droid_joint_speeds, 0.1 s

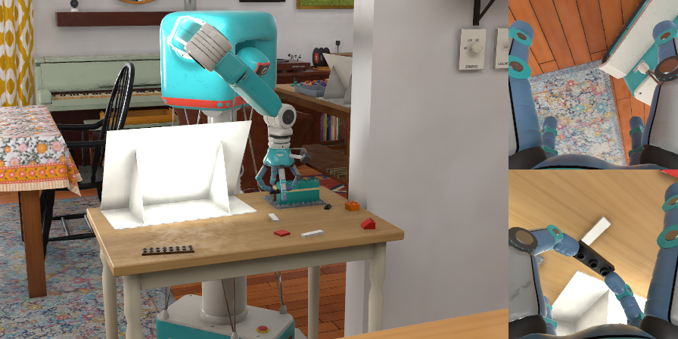R joints 70 68 -106 113 -108 51 30, 355 -335 825, -1 -1 -100, -82 -58 1, 39, tips 0 -26 111, 81 0 120, 0 26 111, -87 0 116. L joints -38 7 2 47 64 -14 97, -132 349 475, 7 -3 -100, 97 -22 8, 126, tips 0 73 123, 73 0 123, 0 -73 123, -73 0 123. Torso joints 513. Base. Camera 1118 -2085 1339, -42 88 -23, 90 43 0

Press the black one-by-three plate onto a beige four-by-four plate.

[0.07, -0.54, 0.16, 0.17, -0.18, 0.35, 0.50, 0.81, 0.000, 0.000, 0.000, 0.000, 0.000, 0.000, 0.000, 0.000, 0.000, 0.000, 0.000, 0.000, 0.00, 0.00, 0.00, 0.00, 0.00, 0.00, 0.00, 0.00, 0.000, 0.000, 0.000, 0.000, 0.000, 0.000, 0.000, 0.000, 0.000, 0.000, 0.000, 0.000, 0.000, 0.000, 0.000, 0.00]
